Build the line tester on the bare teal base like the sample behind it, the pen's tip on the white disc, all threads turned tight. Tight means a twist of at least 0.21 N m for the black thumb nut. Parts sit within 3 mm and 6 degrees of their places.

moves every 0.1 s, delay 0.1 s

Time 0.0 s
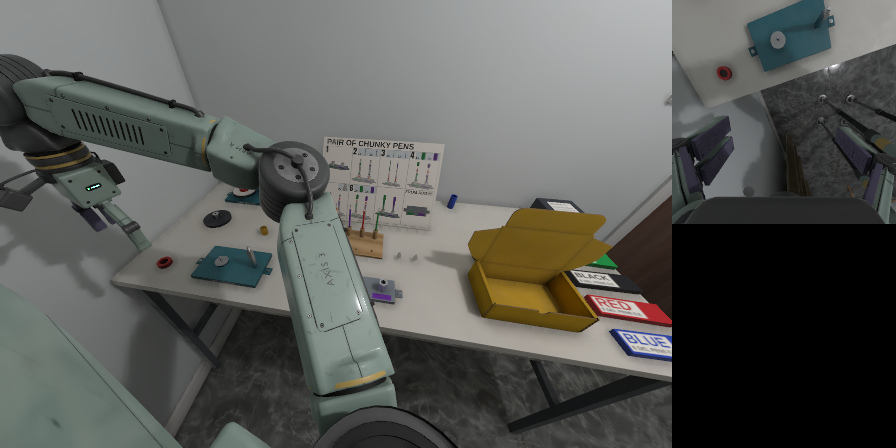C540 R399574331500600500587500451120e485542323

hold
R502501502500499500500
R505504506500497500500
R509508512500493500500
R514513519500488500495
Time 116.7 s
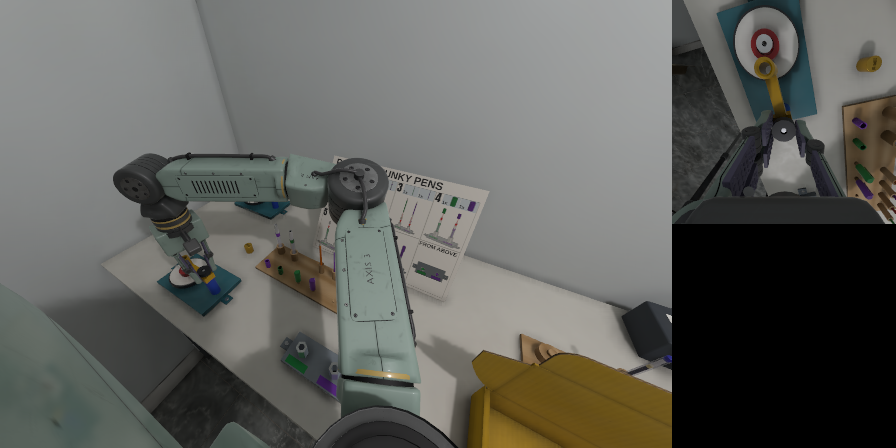C540 R419609339500600500578500563028e509551330

R501500499500561500500e500502501
R500500499500561500500
R500500499500561500500e500500500
R500500499500562500500e500500500
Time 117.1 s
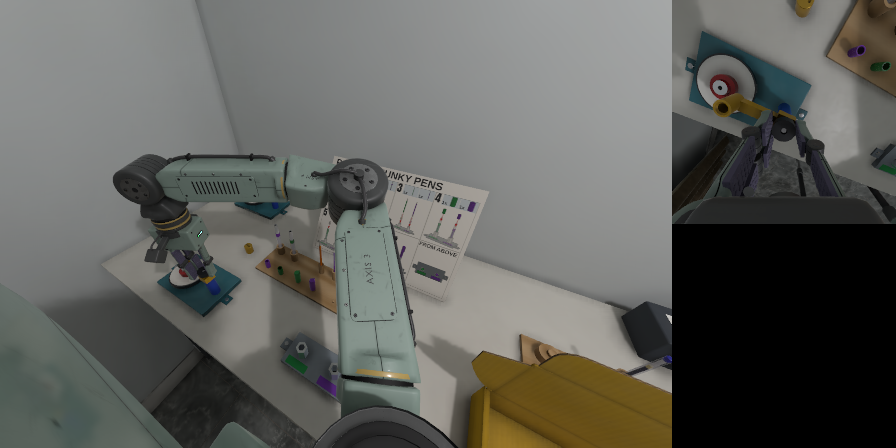C540 R419610339500600500598500479028e509552330

R500500500500561500500
R500500500500562500500e501490496
R500500500500557500500
R500500500500536500500
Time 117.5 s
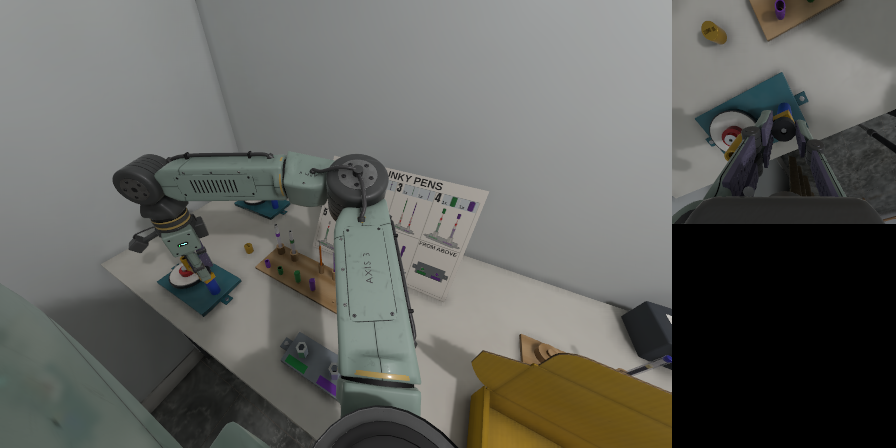C540 R419609339500600500546500411028e509549330

R500500500500514500500
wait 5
R500501500
hold
hold
R500501500500500501510
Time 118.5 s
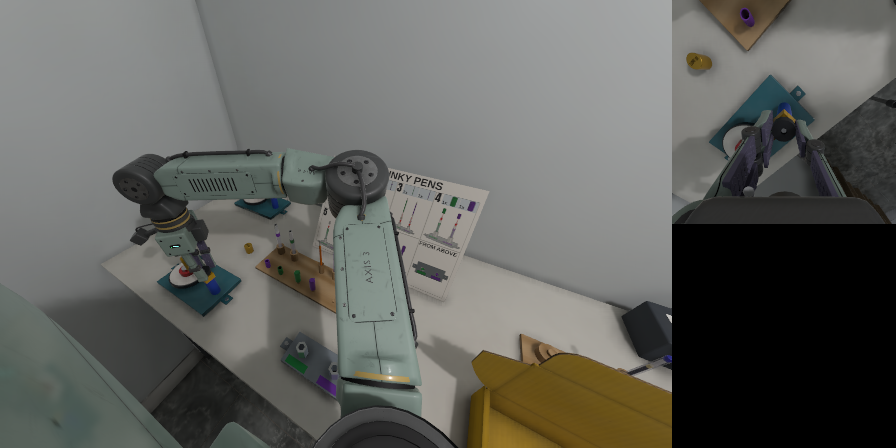C540 R419609339500600500526500403028e508548329

R500501500500496501500
R500500500500476500500e501504502
R500500500500454500500
R500500500500441500500e500513505
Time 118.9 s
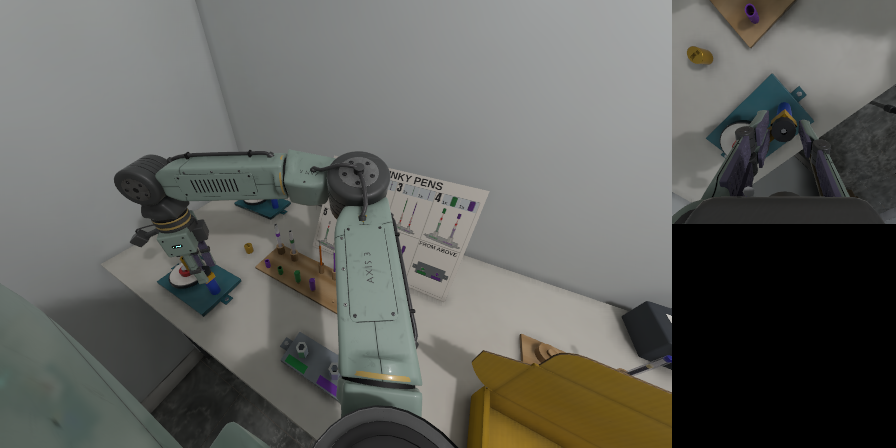C540 R419610339500600500538500408038e509549329

R500501500500439500500
R500499500500439500500e499513504
R500500500500440500500
R500500500501439500500e499511503
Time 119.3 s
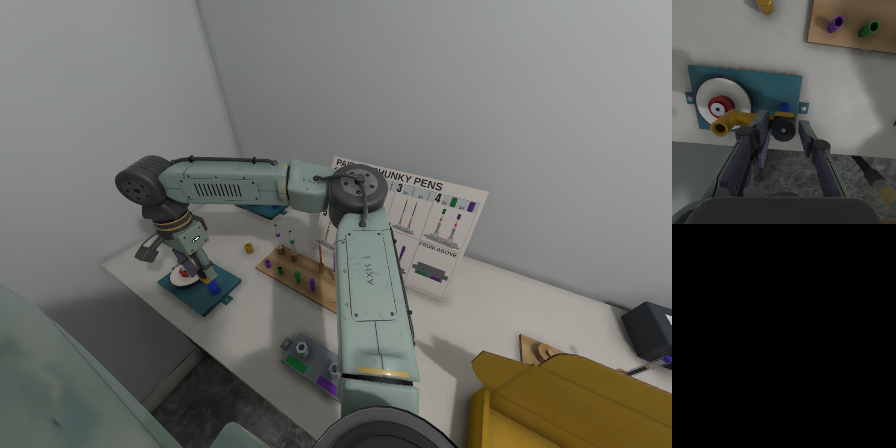C540 R419610339500600500595500468038e509555331

R500500500501440500500
R500499500500439500500e500509502
R500500500500439500500
R500500500500440500500e498509502
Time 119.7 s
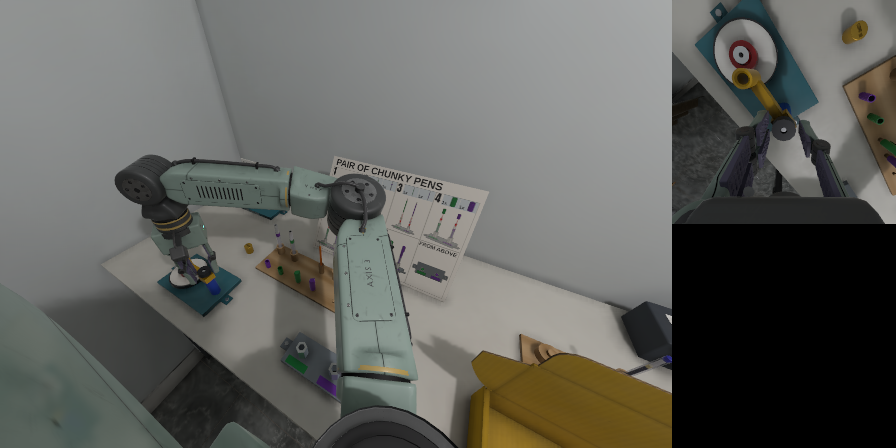C540 R419610339500600500584500554038e509560333

R500501500500439500500
R500500500501439500500e498509502
R500500500501443500462
R500500500500463500500
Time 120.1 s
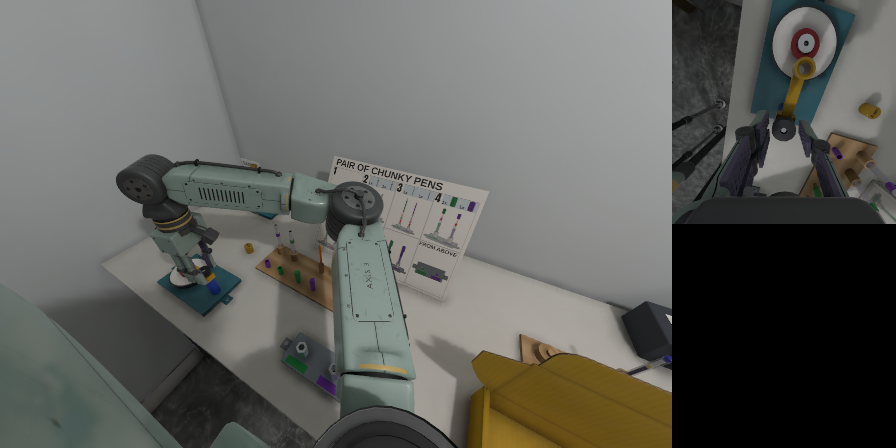C540 R419610339499600500514500599038e508564334

R500501500500486500500
R500500500
hold
R500500500500500500500
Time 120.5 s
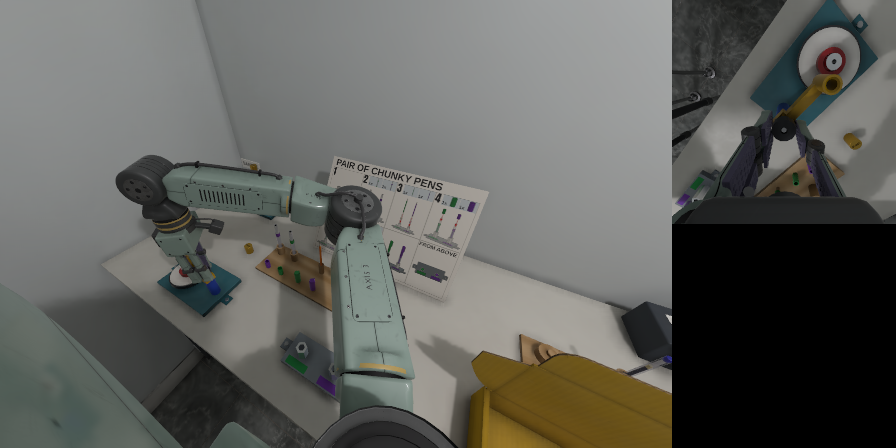C540 R419610339499600500481500598028e508566334

hold
hold
R500500500500504500500
R500500500500524500500e500494499
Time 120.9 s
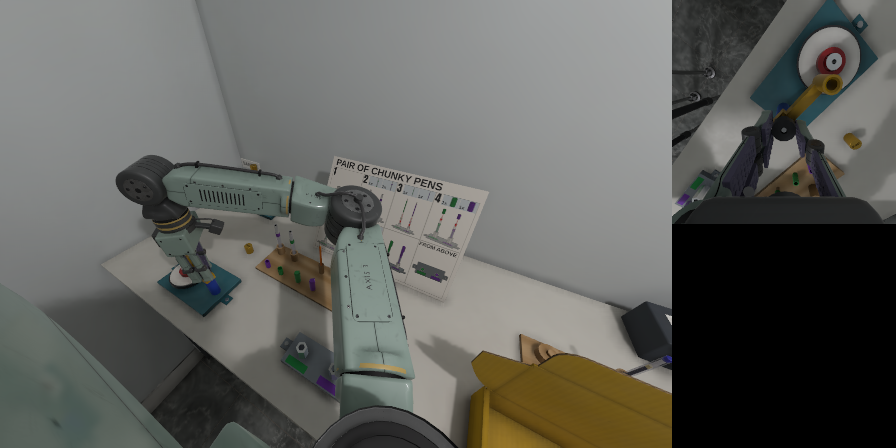C540 R419610339500600500481500598028e508566334

R500500500500547500500
R500500500500559500500e501489498
R500500500499560500500
R500500500499561500500e502487497
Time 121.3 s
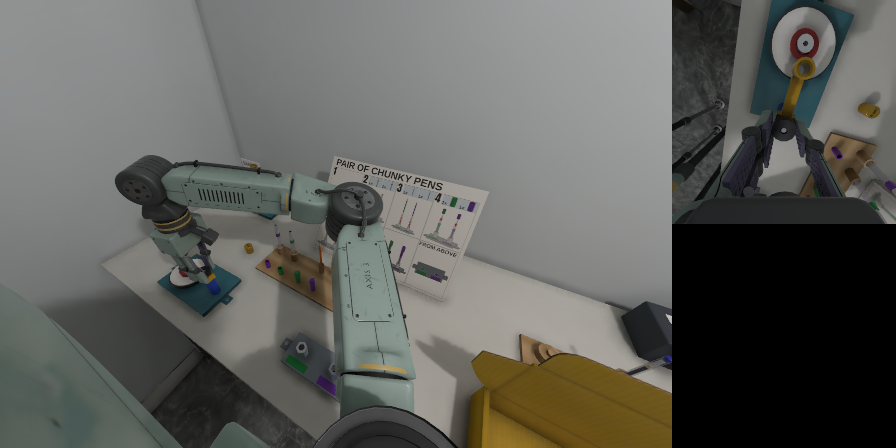C540 R419610339500600500535500594027e508563333

R500500500499561500500
R500500500500562500500
R500500500500562500500e502489497
R500500500500561500500
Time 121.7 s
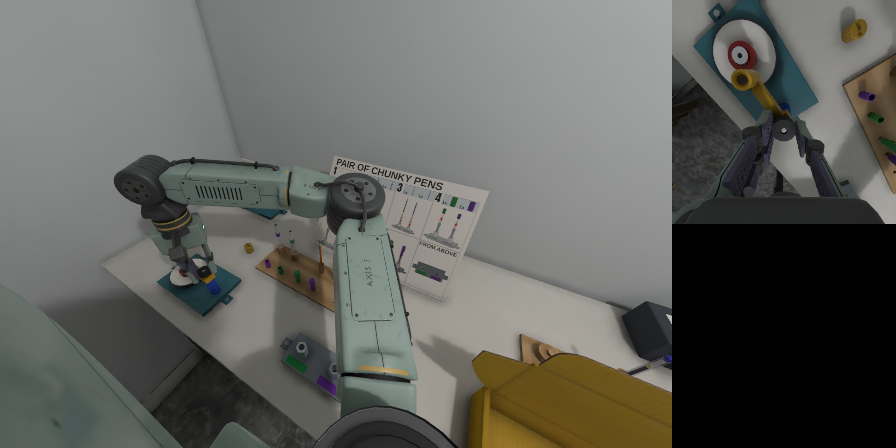C540 R419610339500600500595500532027e509559332

R500500500500561500500e502486496
R500500500500560501500
R500500500500562501500e502484495
R501500500500563500500
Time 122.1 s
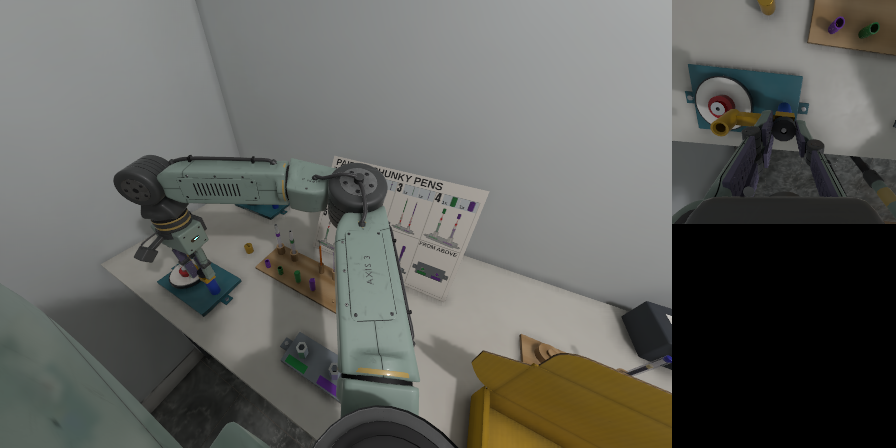C540 R419610339500600500586500449027e509553331

R501499501500560500500e500484494
R500499500500538500500
R500499500500516500500
R500499500
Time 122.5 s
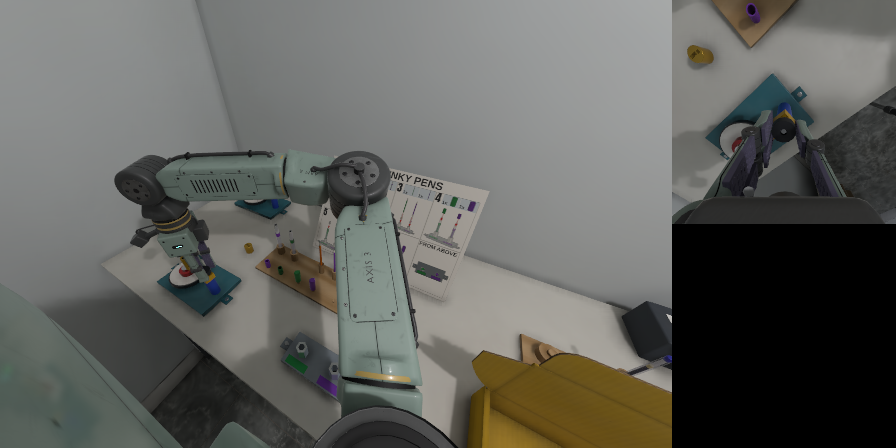C540 R419610339500600500529501404028e509548329

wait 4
R500498500
hold
hold
R500498500500500500515
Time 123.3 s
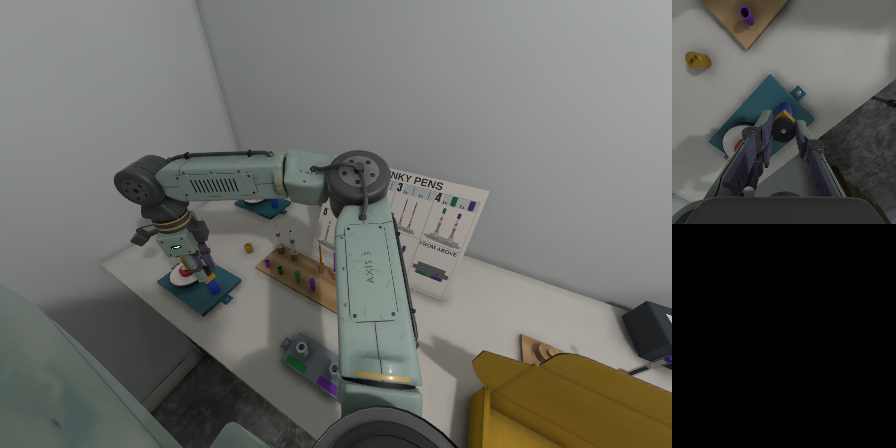C540 R419610339500600500526500403027e509548329

hold
hold
hold
hold
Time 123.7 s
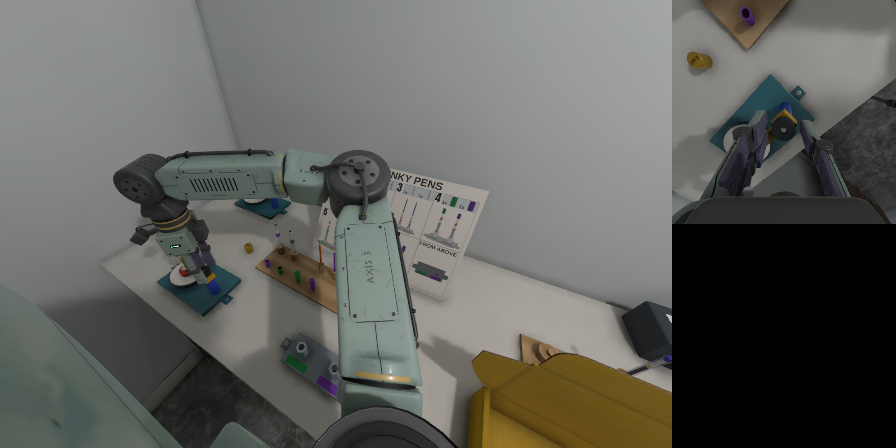C540 R419609339500600500526500403042e509548329

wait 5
R500501500
hold
hold
hold
R500494500
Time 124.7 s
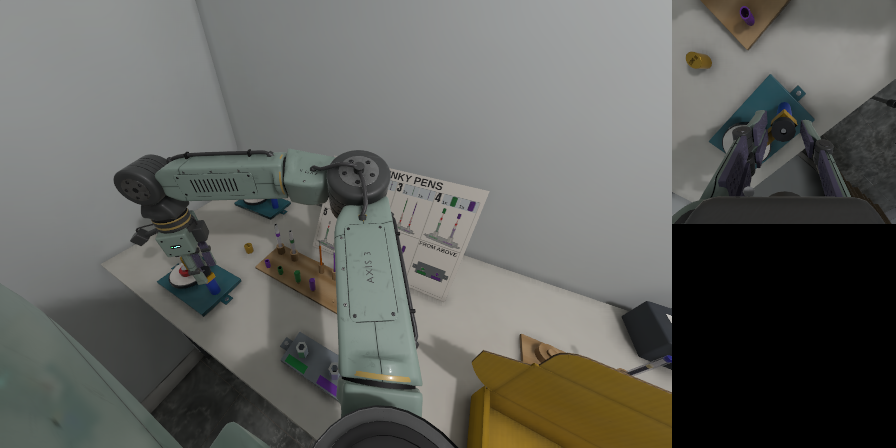C540 R419610339500600500526500403042e509548329

R501486500
R507476498
R514470496
R525465494e522493496
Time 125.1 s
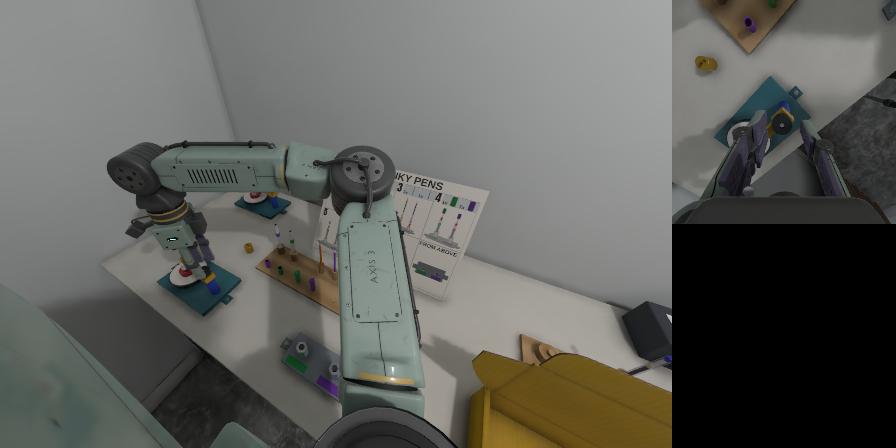C540 R421602338500600500526500403042e510546328

R535463492499500499500e530494495
R542463491499499499500
R544465489499497499500
R545467489500496500500
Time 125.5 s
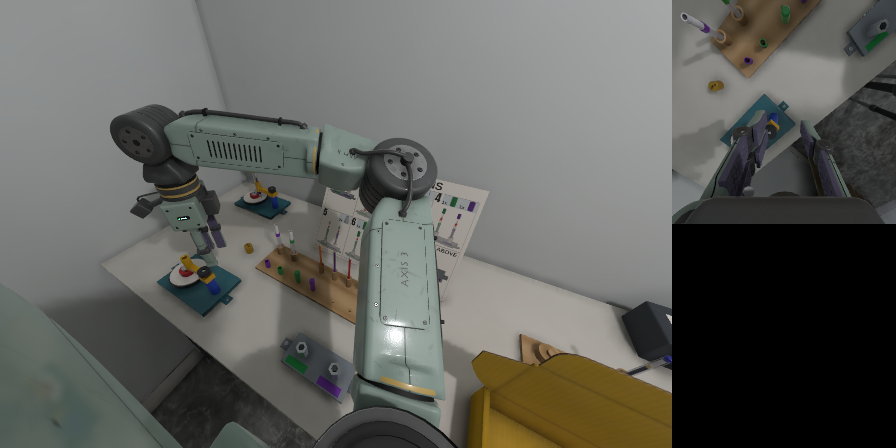C540 R436587335500600500527500404042e522542325

R546469489500496500500
R548471489499495499500
R549473490499494499497
R550475490499494499500
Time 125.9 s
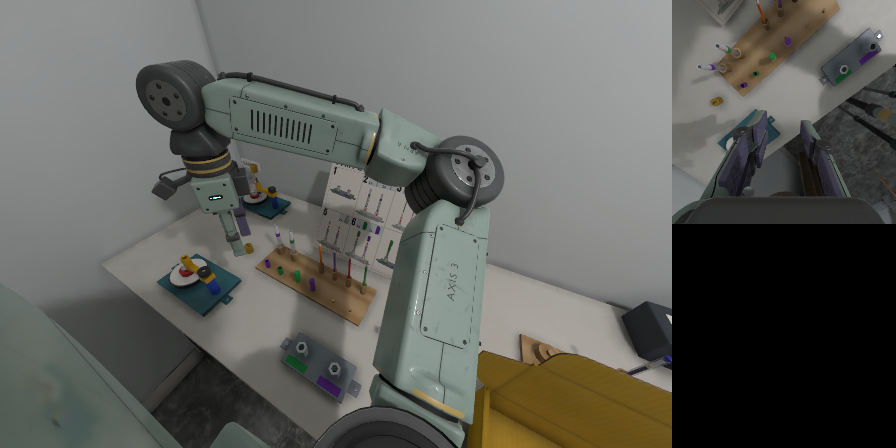C540 R455574330499600500534501406042e539539319

R551477490499494499500
R553479489499493499500e539502476
R552482490500493499500e540495467
R554483489500493499500e540499466
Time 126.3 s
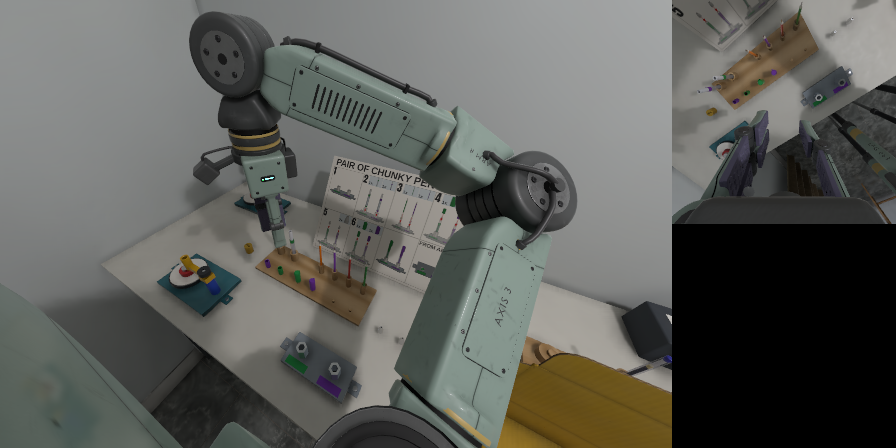C540 R477565325499600500542500409039e556540310

R554485489499492499500e537503467
R556488489499492499500e537505463
R556491488499492499497e536500453
R556492487499492499500e534496444
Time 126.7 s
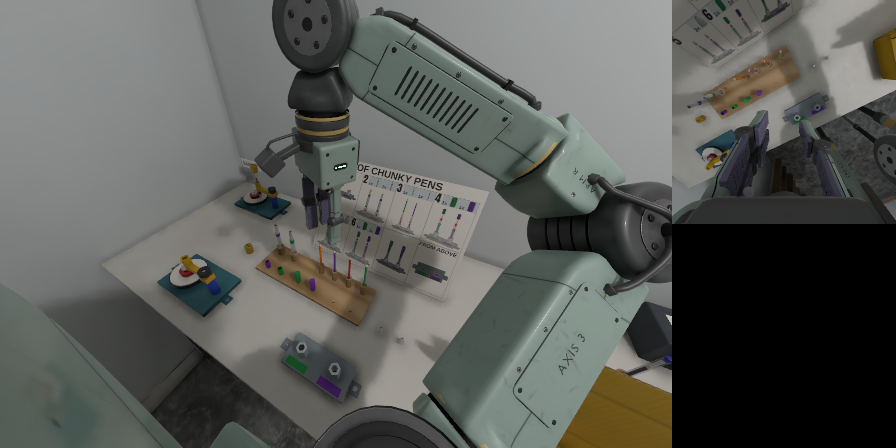C540 R499559321499600500552501414039e572541295

R556494487499492499500e529494439
R556496487500492499500e525495436
R555498486500492500500e519497437
R555499485500492500500e514498437
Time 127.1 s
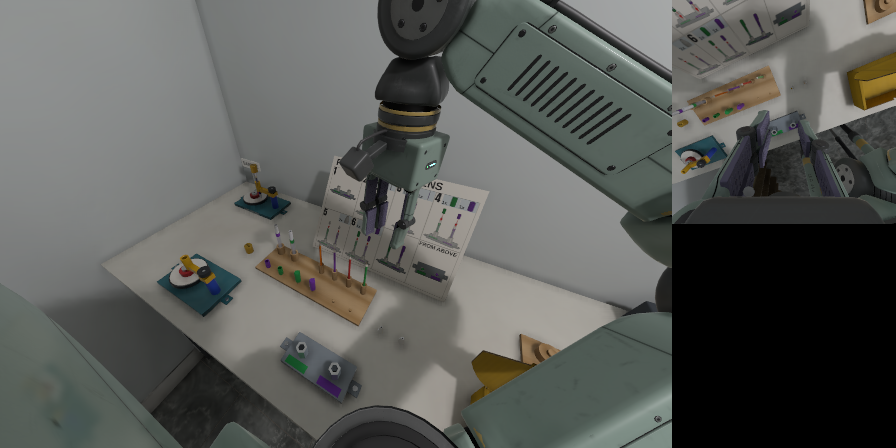C540 R523557315500600500561500421036e585540270

R554500485500492499500e508499440
R555502485500492499500e503499444
R554503484499493499497e500501448
R555504484499493499500e498502450
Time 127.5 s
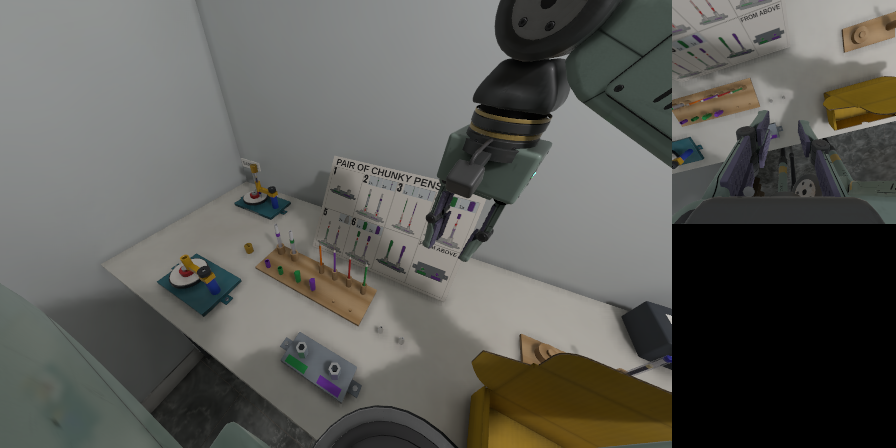C540 R545557308499600500570500429036e589540245

R555506484500493499500e496503455
R554507485500493499500e496505462
R554508486500494500500e495505468
R554510486500494500500e496507473
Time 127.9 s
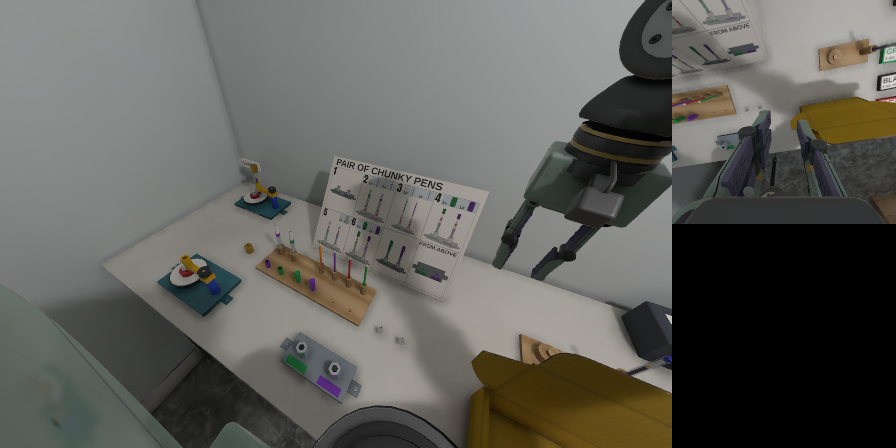C540 R568560301500600500577500436033e588541226

R554512487500494499500e496506478
R554513488500495499500e494501480
R553514489500496499500e493498484
R554516489500496499500e494498487
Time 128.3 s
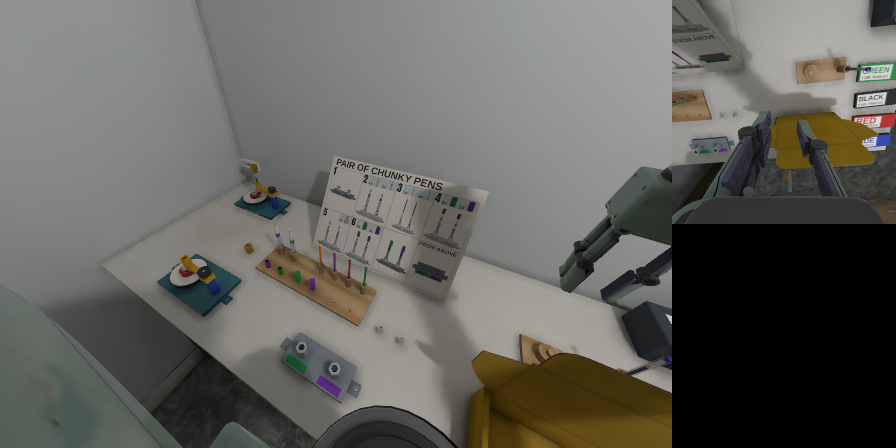C540 R591565295499600500581501442033e586544216

R554517490e499504493
R554519491e504510498
R552521491e507515501
R551523491e504508502
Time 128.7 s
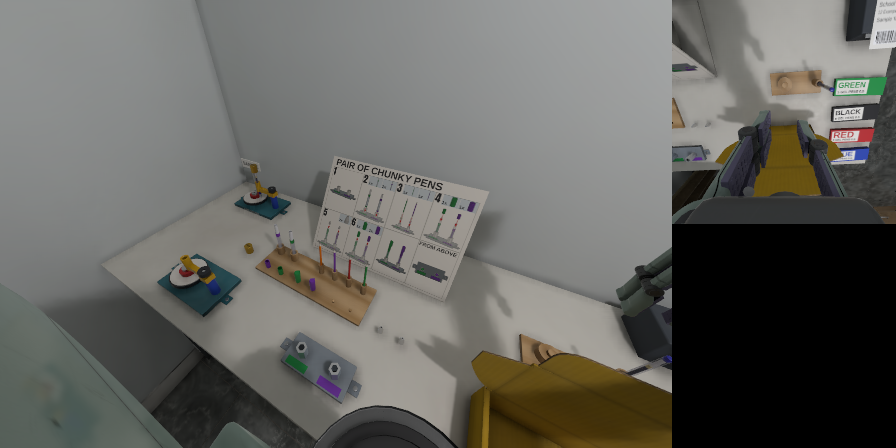C540 R613572290499600500583501444033e585545212

R549525491e502503502
R542529492e503507501
R532532494e506514501
R519527498e505515499
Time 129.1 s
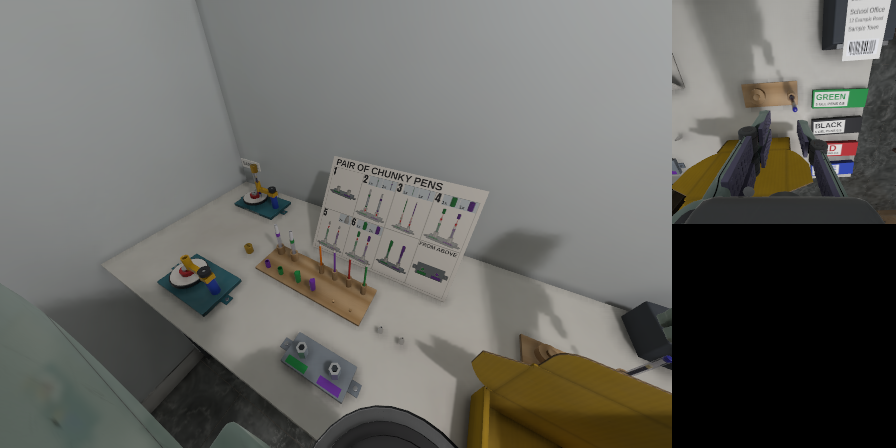C540 R632583286499600500583501444033e587548213

R508518501e503509499
R502511501
R500506501
hold
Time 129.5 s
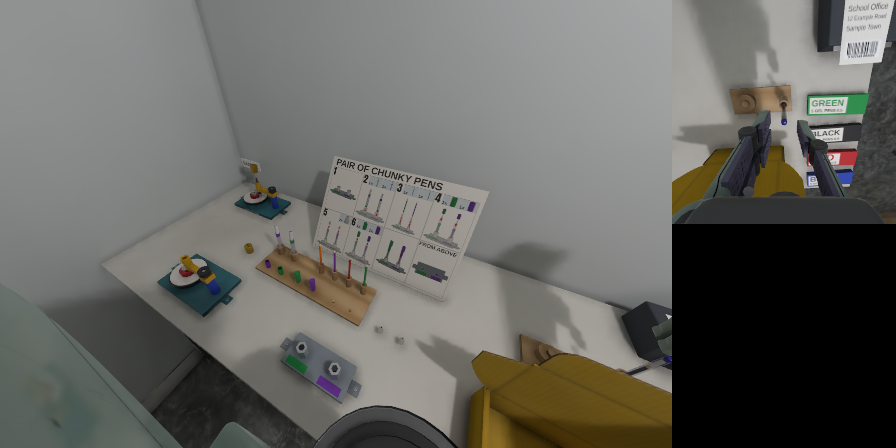C540 R636590285500600499583500444033e588553213

hold
hold
R500503501
R500508501501499499500
R500515501
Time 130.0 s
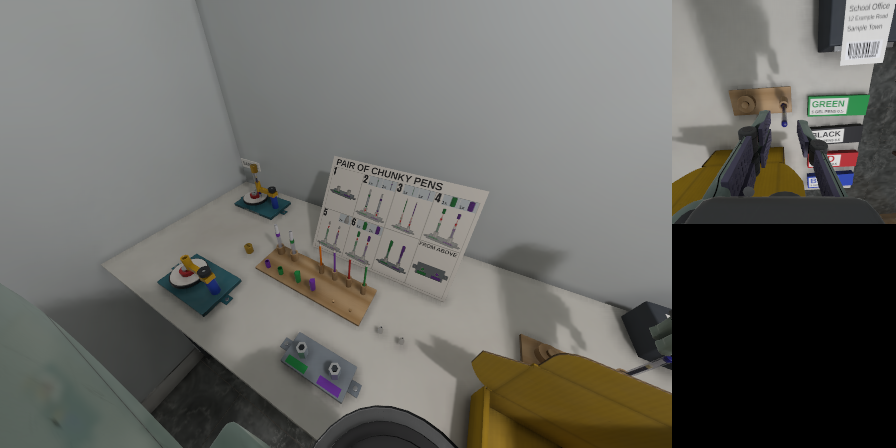C540 R636592286500600500583500444033e588554213

R501520500
R501521500
R500519500e501507497
R500514500e500503498
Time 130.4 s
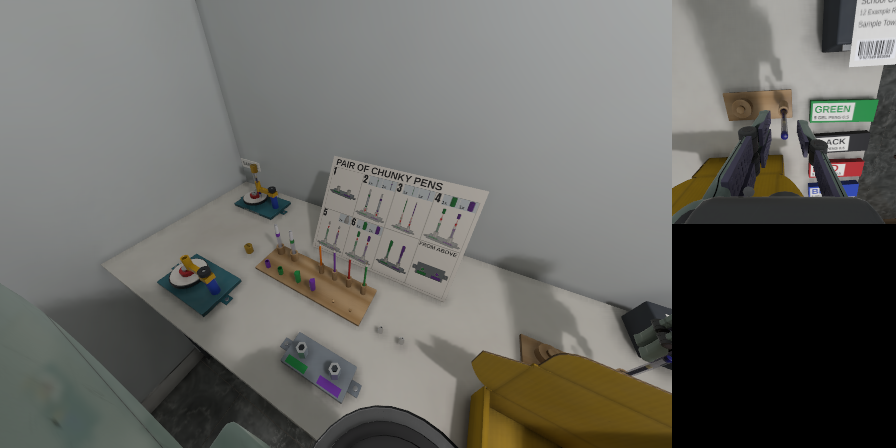C540 R636600286500600500583500445033e589558211

R500509500
R500505500
hold
hold
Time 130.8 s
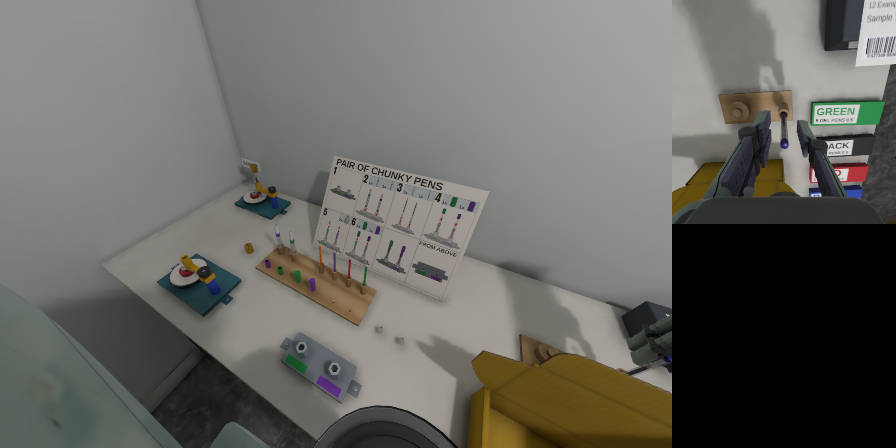C540 R636603286501600500583500445033e589559210

R500500500500500500474
hold
hold
hold
hold
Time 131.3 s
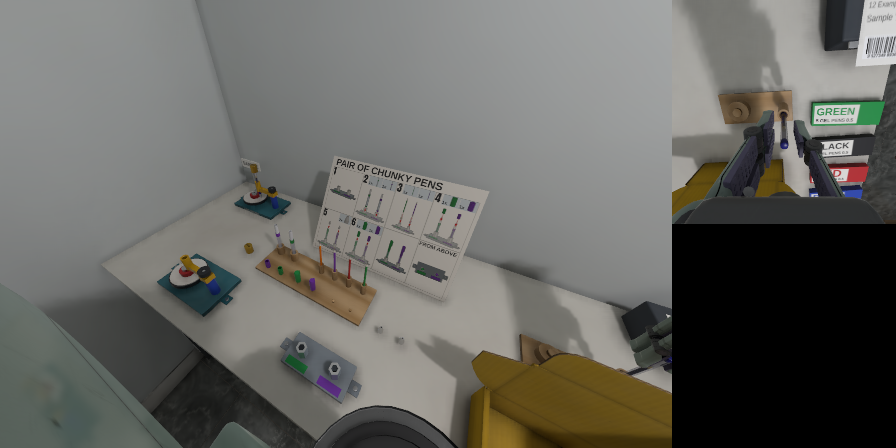C540 R636603286501600500583500445021e589559210

hold
hold
hold
R500493500
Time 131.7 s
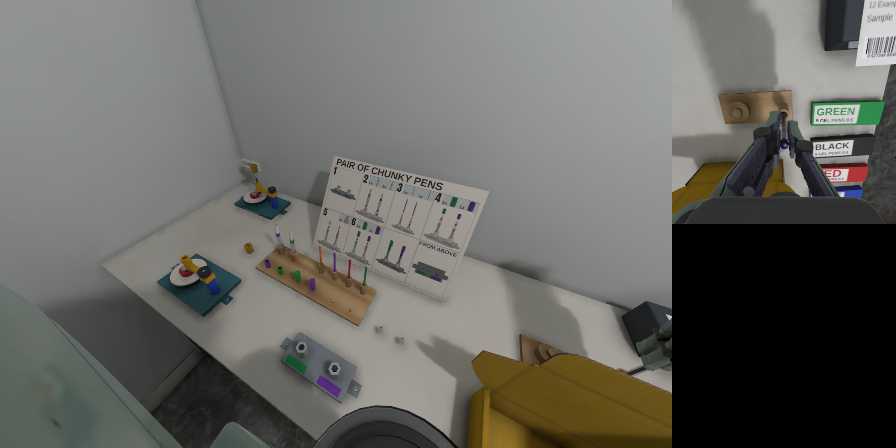C540 R636603286501600500583500445008e589559210

R500486500499500501500
R500476500
R500468500
R499464500e496481506
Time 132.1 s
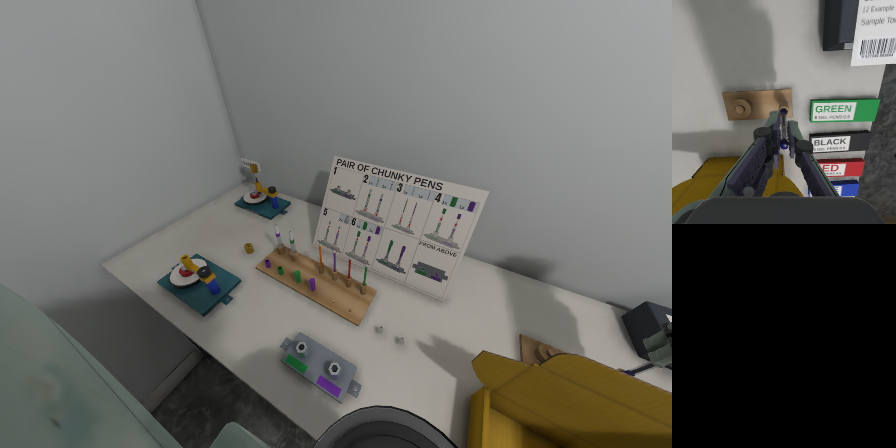C540 R636598286500600500583500445008e589557212

R496464502e496480507
R486464506e494480505
R473466511e493481503
R462470514e492482501
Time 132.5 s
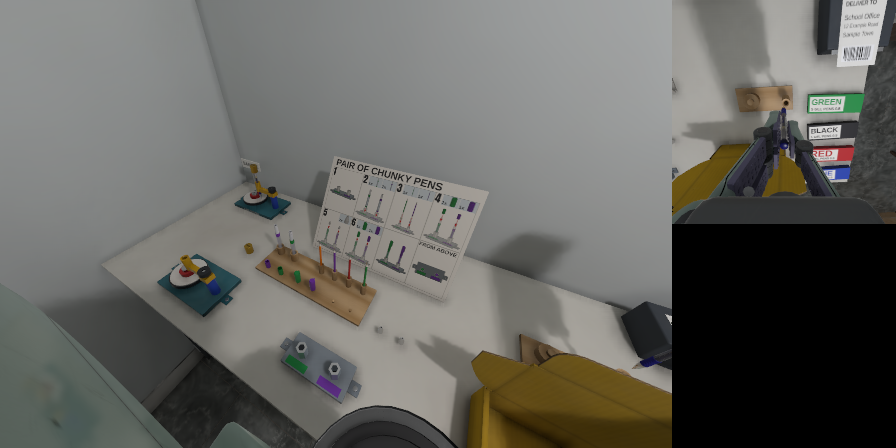C540 R633583287500600500583500445008e587549214

R454474516e496489502
R451479516e498495502
R450483516e500497504
R449485515e500496505
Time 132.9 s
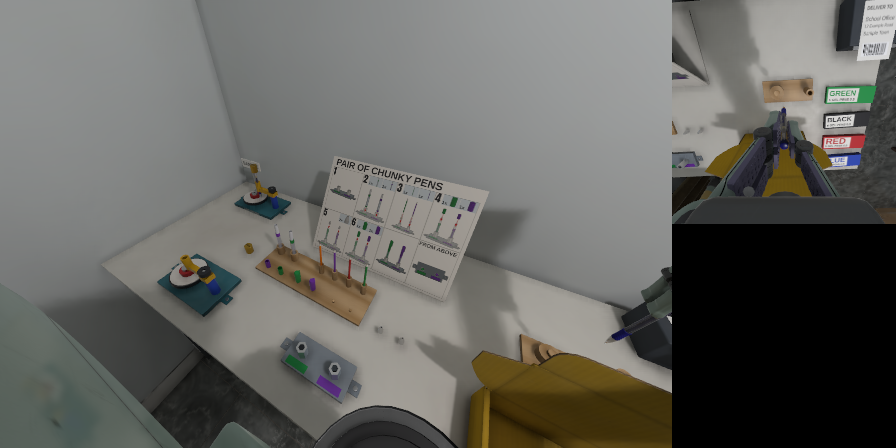C540 R615571293500600500583499445008e585544215

R446487515e501497507
R446490514e503499510
R446492514e502496512
R445493514e503496515
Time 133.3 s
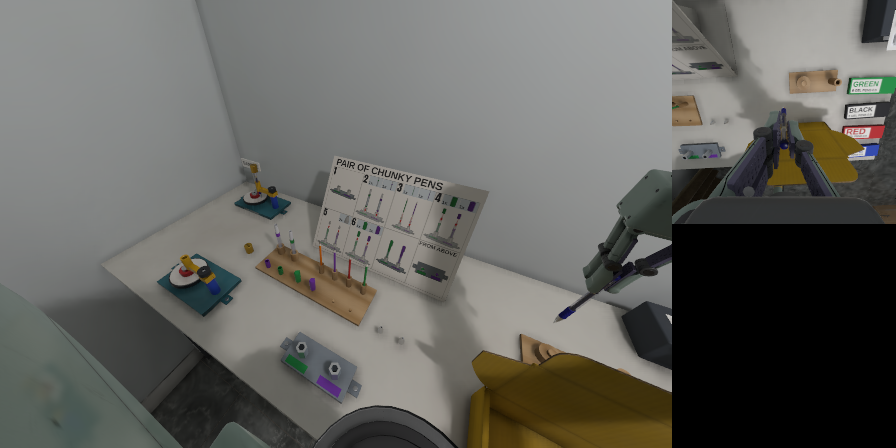C540 R594566299501600500583499445008e586542218

R444494514e503496518
R445495513e503496520
R445496512500499501500e501492521
R445497511e500491523
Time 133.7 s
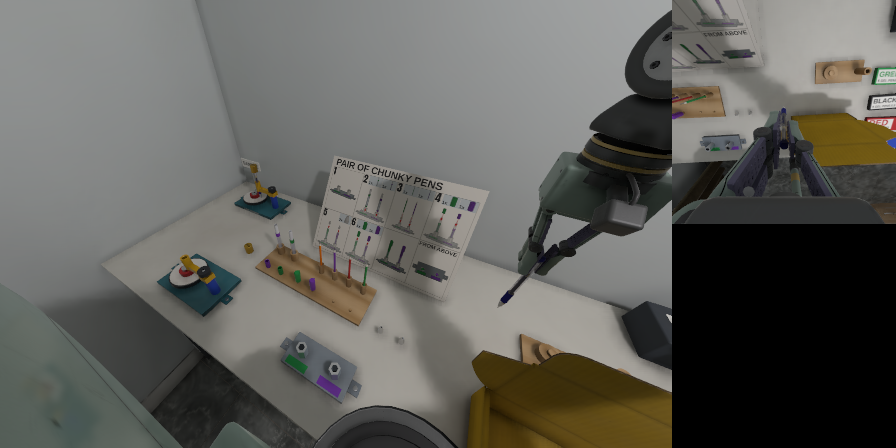C540 R571563305501600499583499445008e586539225

R444498512e501492528
R445499512e498489529
R445499512e494485529
R443500511e495489537
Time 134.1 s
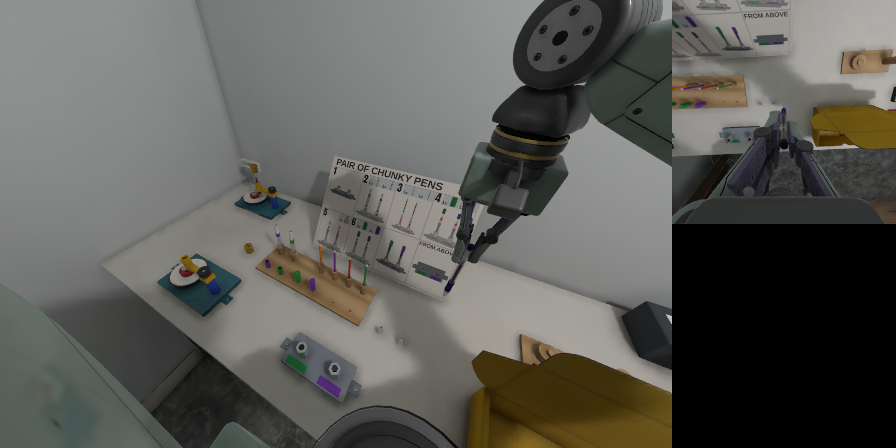C540 R548562310501600499584499446008e586535236

R445500511501499501500e498497546
R445500512e498503556
R444500512e492502558
R443501512e486502561
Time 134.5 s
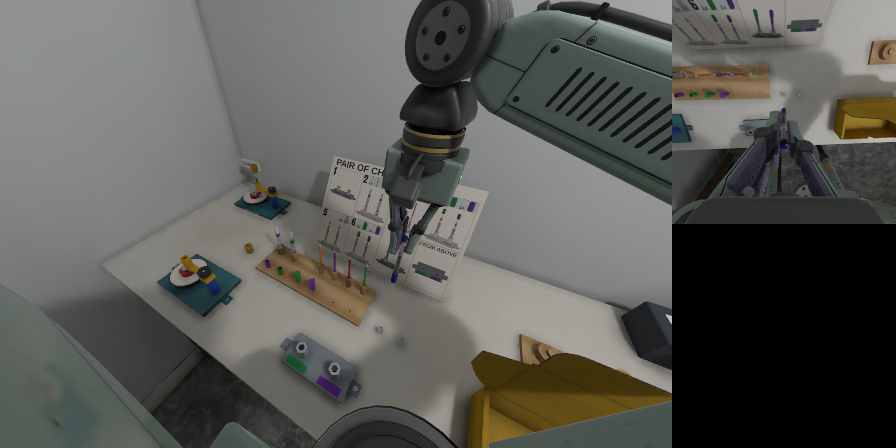C540 R525562315501600500584499446008e584532255

R445501512e481503562
R446501512e476503560
R446502513500499501500e470501556
R445502513e465503554
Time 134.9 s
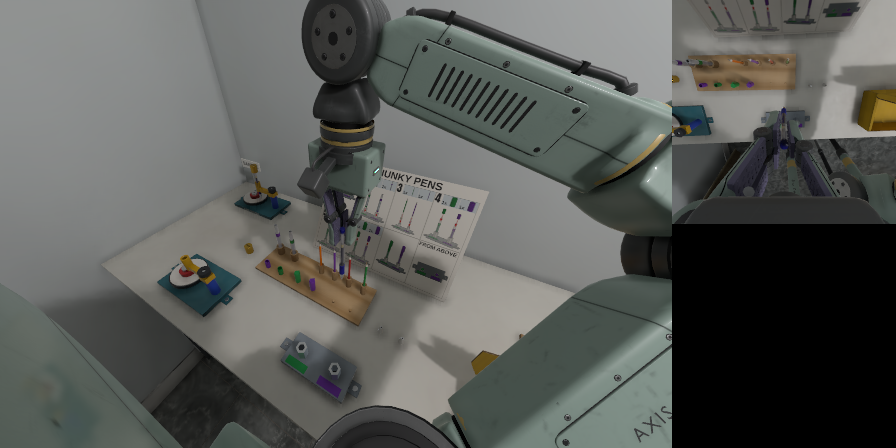C540 R501562320501600500584499446008e576532280

R444501513e460505553
R445501514e457503546
R445502514e454504543
R445502515e452505539
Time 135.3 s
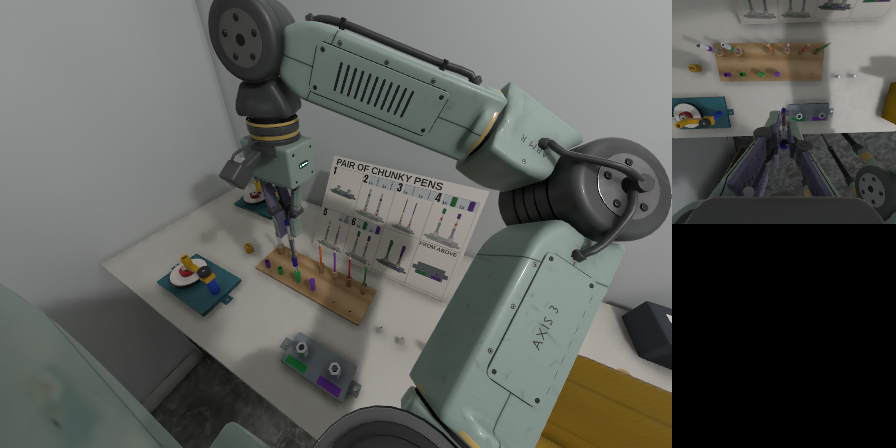C540 R478562325501600499585499447008e559532302

R446502515
R446502516
R447501517501499501500e450502521
R447501518e447510522
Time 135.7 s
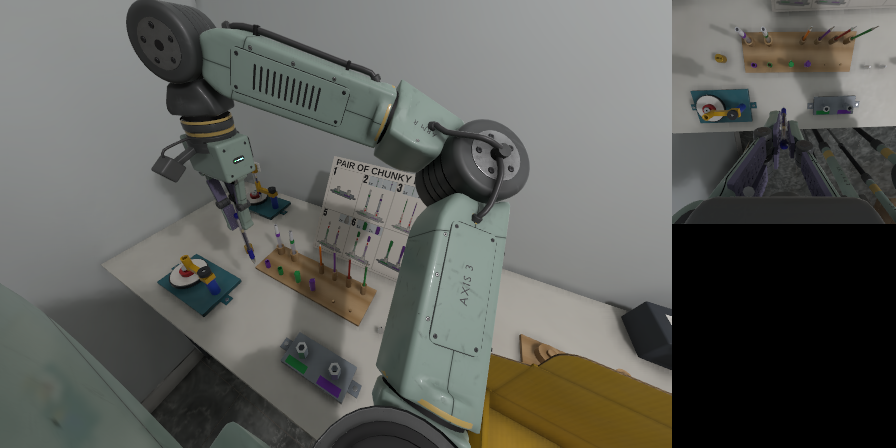C540 R455563331501600499585499447008e538532315

R446502519
R447502519
R448502520
R448504521
